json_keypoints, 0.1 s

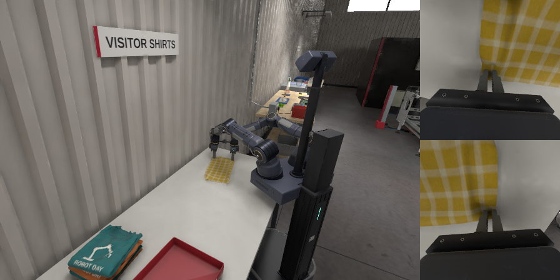R 567 44 14, 1 0 -100, 76 -65 1, 9. L 666 165 14, -1 0 -100, -76 65 1, 9. Base. Camera -775 1093 889, 79 -48 -39, -51 -86 4
{"right": {"points": [566.2, 44.2, 133.7, 556.2, 53.4, 13.7, 577.9, 34.5, 13.8]}, "left": {"points": [667.2, 164.5, 133.9, 655.5, 174.0, 14.0, 677.3, 155.4, 13.8]}, "base": [0.0, 0.0, 0.000]}

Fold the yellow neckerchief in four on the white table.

{"right": {"points": [564.8, 45.4, 130.0, 556.0, 52.8, 9.9, 574.0, 37.2, 10.0]}, "left": {"points": [665.1, 165.3, 130.0, 655.1, 174.1, 10.2, 673.0, 158.7, 9.9]}}
